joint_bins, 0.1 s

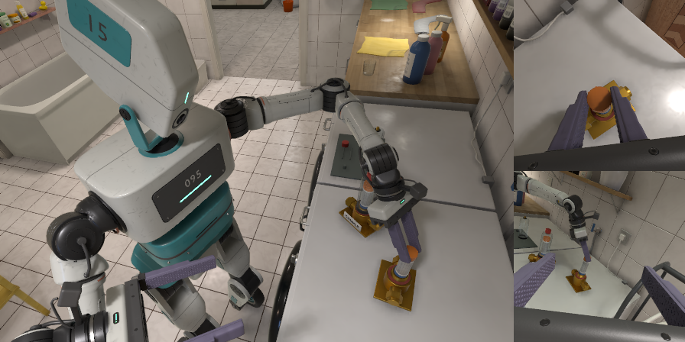R joints 27 27 26 138 -83 91 -19, 382 -156 1226, 47 87 -17, 88 -44 20, 128. L joints 92 56 -90 102 -107 65 37, 593 250 999, 50 -12 -86, -24 -97 0, 33. Torso joints 387. Base. Camera 602 -267 1702, -50 53 -69, 78 62 -10

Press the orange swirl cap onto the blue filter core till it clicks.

128 128 128 128 128 128 128 255 128 128 128 128 128 128 128 100 128 128 128 128
